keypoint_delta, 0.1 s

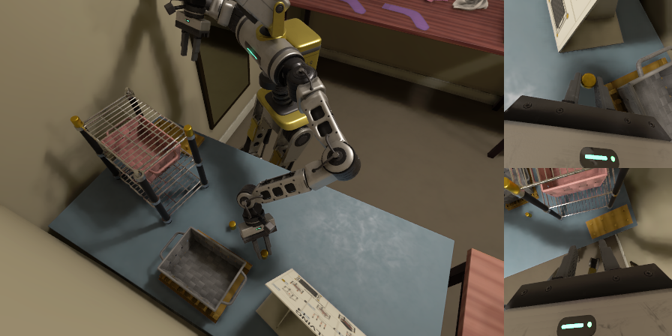R -227 566 864, -26 91 -33, -78 0 62, 40. L 19 915 293, 22 79 -57, -93 -1 -38, 25. Base. Camera 986, -2 82 57, 100 2 0

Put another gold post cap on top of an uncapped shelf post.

R500500500 L486454521510502507465502486
